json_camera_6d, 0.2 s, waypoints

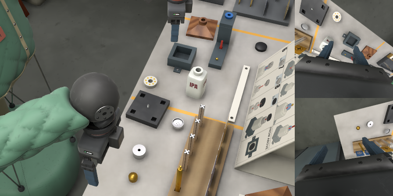R -94 128 924, 0 62 78, 31 -74 59, 110. L 81 -207 1288, 0 62 78, 3 -78 62, 64. Camera 1873, 0 -62 -78
{"right": {"position": [-0.094, 0.128, 0.924], "rotation": [-0.951, -0.244, 0.189, 0.308, -0.745, 0.591], "gripper": 0.110}, "left": {"position": [0.081, -0.207, 1.288], "rotation": [-0.999, -0.028, 0.016, 0.032, -0.784, 0.620], "gripper": 0.064}}

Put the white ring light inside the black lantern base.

{"right": {"position": [-0.094, 0.127, 0.924], "rotation": [-0.951, -0.243, 0.189, 0.308, -0.744, 0.592], "gripper": 0.110}, "left": {"position": [0.066, -0.186, 1.298], "rotation": [-0.991, 0.102, -0.087, -0.134, -0.778, 0.614], "gripper": 0.064}}
